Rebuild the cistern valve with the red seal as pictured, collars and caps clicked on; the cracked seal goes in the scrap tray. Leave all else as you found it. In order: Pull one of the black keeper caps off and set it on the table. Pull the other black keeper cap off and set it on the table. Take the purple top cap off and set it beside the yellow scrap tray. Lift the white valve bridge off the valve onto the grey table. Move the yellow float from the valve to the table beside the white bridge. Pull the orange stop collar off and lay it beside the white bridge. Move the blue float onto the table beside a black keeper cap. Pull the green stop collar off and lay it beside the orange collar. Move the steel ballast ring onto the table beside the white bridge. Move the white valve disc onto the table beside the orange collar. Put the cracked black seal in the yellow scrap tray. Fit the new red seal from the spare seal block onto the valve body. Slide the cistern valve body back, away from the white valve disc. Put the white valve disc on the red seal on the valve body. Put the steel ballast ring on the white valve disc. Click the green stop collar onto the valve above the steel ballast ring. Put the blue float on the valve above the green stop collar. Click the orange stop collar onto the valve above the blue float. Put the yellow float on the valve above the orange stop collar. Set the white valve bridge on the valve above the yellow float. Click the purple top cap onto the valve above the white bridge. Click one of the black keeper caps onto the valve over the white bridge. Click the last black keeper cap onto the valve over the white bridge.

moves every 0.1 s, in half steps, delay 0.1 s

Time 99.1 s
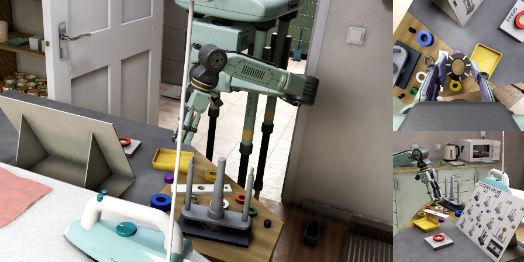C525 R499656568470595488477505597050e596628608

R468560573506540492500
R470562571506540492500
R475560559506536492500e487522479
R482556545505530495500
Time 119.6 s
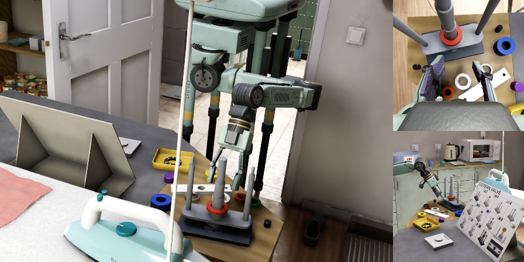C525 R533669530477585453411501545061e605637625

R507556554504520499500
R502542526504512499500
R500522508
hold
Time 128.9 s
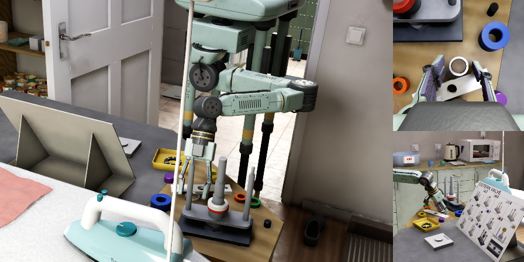C525 R512684536490588454402500521059e597631609

hold
hold
hold
hold
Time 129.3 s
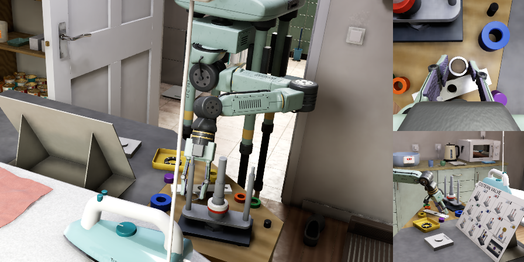C525 R512684536490588454402500521044e597631609

hold
R500500500500500500490
hold
hold
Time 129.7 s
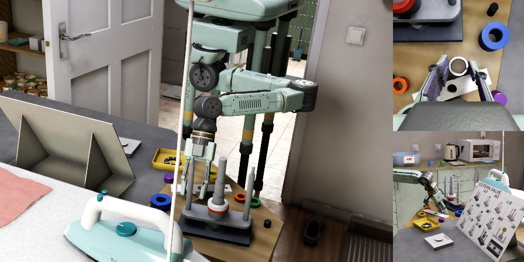C525 R512684536490588454402500521044e597631609

hold
hold
R500470498e498476500
R500438498
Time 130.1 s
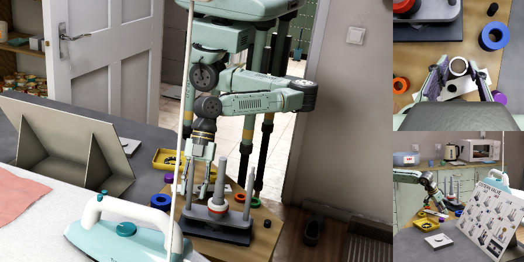C525 R512682536490588454402500521043e597630609

R503404495
R506392490e495446503
R509382479e490440500
R513382470e485446495
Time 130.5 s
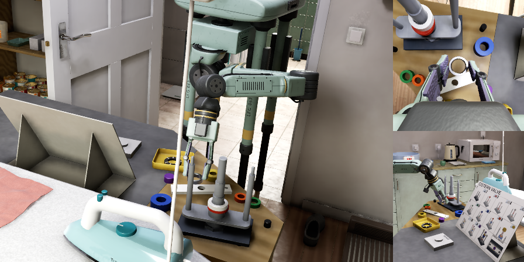C525 R514661534490588454402500521043e596619610

R519388460500498500500e481456490
R523394451e478458487
R529402440e475460483
R532412429e472466478
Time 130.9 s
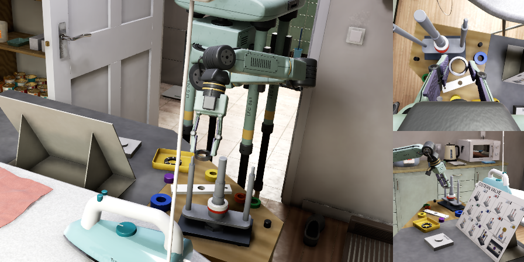C525 R518639524491588454402500520043e591610607

R538426419e469474472
R543440412498498500500e468480469
R538472425e475494473
R529496442e485504481
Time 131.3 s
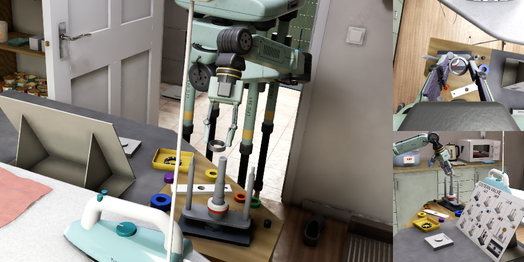C525 R526627508490589455402499519043e585606601

R517510467
R505512488
hold
hold
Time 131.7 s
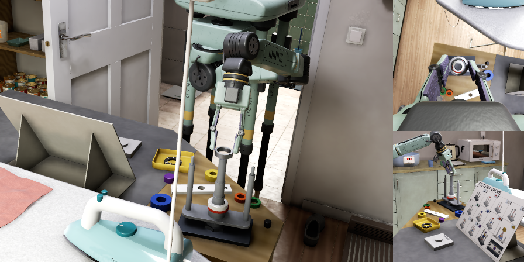C525 R528628504491588454402500519043e584607599

hold
R500510502
R501522506
R501536504
R500546502
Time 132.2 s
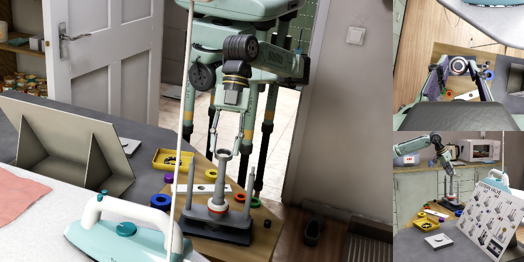C525 R528632504491588454402500519043e586609600

R500560500e511524502
R500574500502500500500e514530505
R500578500e513534503
R500580502e513540501
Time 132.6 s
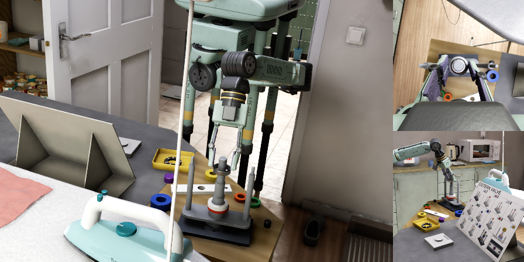C525 R528645504491589454402500519043e588616601

R500574502e514538505
R500572502e511538504
R500558500e506530501
R500538500e504518501
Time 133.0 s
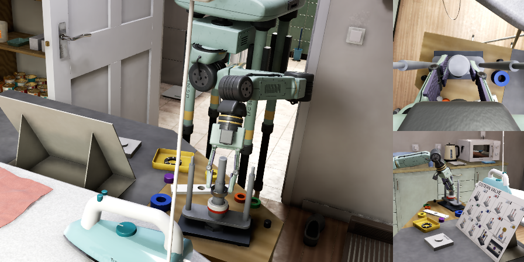C525 R528660505491588454402500519043e591623601

R500518502
hold
hold
hold
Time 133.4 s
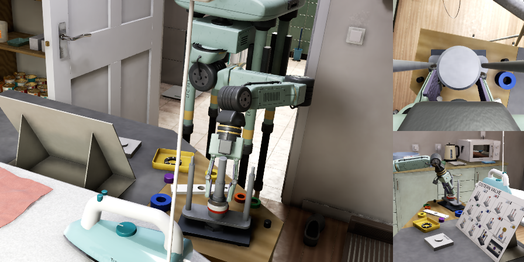C525 R528663504491588454402500519043e591624601

R500500500500500500511
hold
R500500500
hold
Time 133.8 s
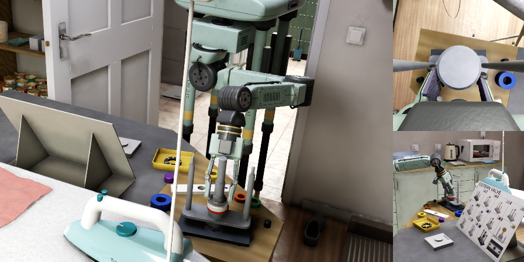C525 R528663505491588454402500519054e591624601

R501498504502498500500
R507490519504494501500
R513482538509486502500
R527484551515478503500e511474522
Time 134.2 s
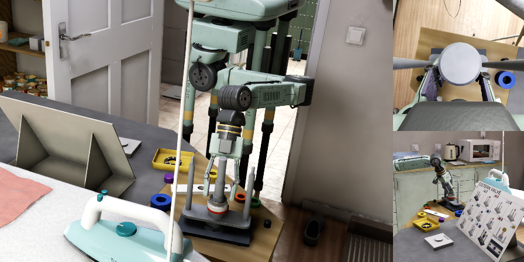C525 R529662507492589456401499516055e592623603

R536494555521474503500
R544510553523472503500
R547518550523470503500
R548524546523468503500
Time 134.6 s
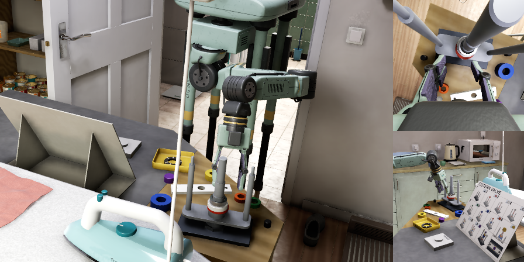C525 R537662518497594467400496497055e595620608

R549528544523470503500e513498521
R549532540521470503500e513500521
R548534538521470503500e513506520
R548538536521470503500e509510512
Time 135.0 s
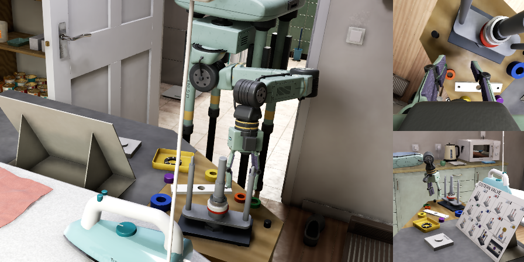C525 R546668527500598482403496475055e598621612

R547540534523470503500e509512512
R542542529521472503500e506512507
R532542521517476502500
R518532514511484502500
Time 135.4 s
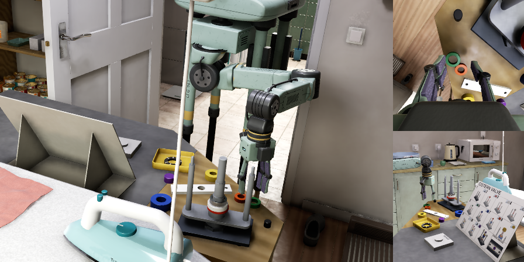C525 R556676533500600497410499455055e599624614

R506516507
R500504500502500500500
hold
hold
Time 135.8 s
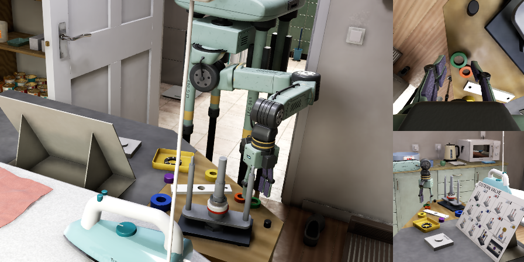C525 R557679534500600501413500451055e599625614

R500500500
R500504500
R500518498
R498534499498500500500
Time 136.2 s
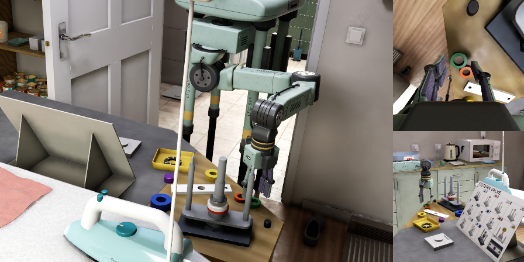C525 R557681534500600500413500451055e599625614

R498532499
R500518500
hold
hold
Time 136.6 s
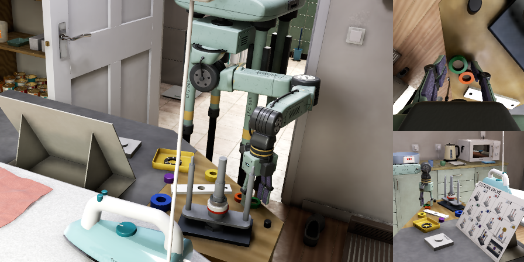C525 R557685534500600500413500451055e600628614

R500500500500500500476
hold
hold
hold
hold
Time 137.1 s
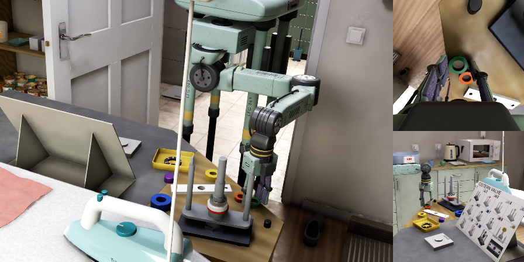C525 R557685534500600500413500451041e600628614

hold
hold
hold
hold
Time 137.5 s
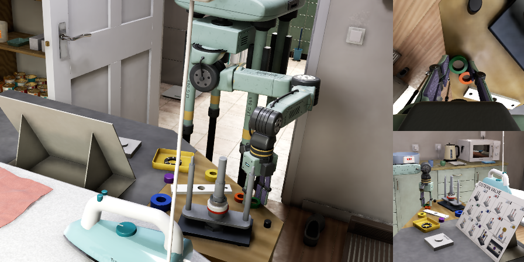C525 R557685534500600500413500451040e600628614

hold
R498474500500506500500
R498446499500512500500e495470497
R495414495500518500500e490454492
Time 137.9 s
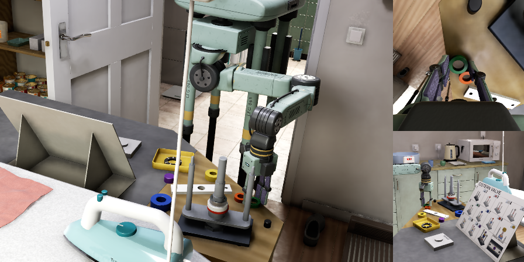C525 R557682534500600500411500454040e599626614

R492400492500524500500e485448487
R486392485500528500500e476446477
R480392478500528500500
R473398472500528500500
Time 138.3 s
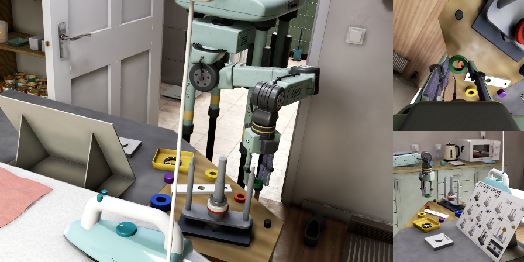C525 R555662532500600500405500470040e595615610

R467402465500528500500
R461408456500528500500e445452449
R455416451500526498500e436452445
R447422443500528498500e426458440
